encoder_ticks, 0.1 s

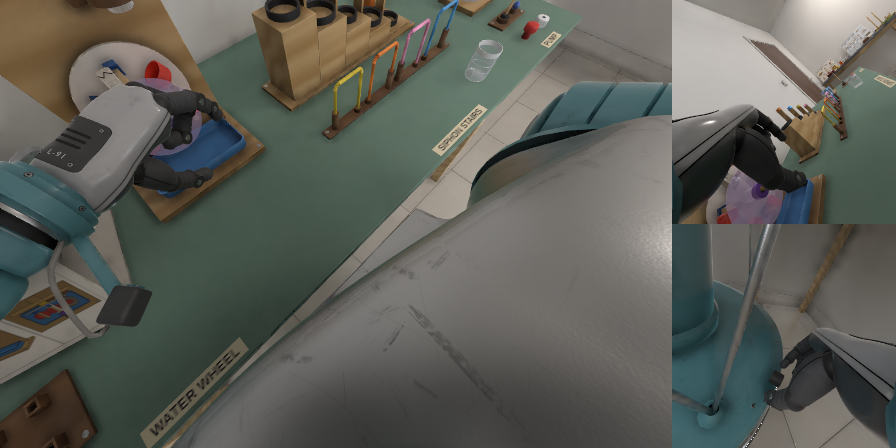R joints -6 13 -18 57 97 -31 -105, 159 -151 289, -22 22 -95, 70 71 0, 26, tips 15 18 124, 15 75 126, 6 44 74. L joints 106 37 -85 138 30 -41 61, 447 -65 919, 29 -53 -79, -30 74 -60, 37, tips 15 -11 125, 15 -83 126, 7 -44 74. Torso joints 112. Base. Head -45 68. Camera 204 -40 1134, 26 -26 -93, -71 -71 0
1975,2199,1844,2692,3148,1695,853,26,15,18,124,15,75,126,6,44,74,3252,2472,1079,3617,2387,1587,2737,37,15,-11,125,15,-83,126,7,-44,74,112,0,0,2048,1537,2823

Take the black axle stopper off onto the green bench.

1979,2196,1847,2684,3151,1693,846,26,15,19,124,15,76,126,6,44,74,3249,2472,1078,3617,2384,1587,2737,37,15,-11,125,16,-83,126,7,-44,74,112,0,0,2048,1537,2822
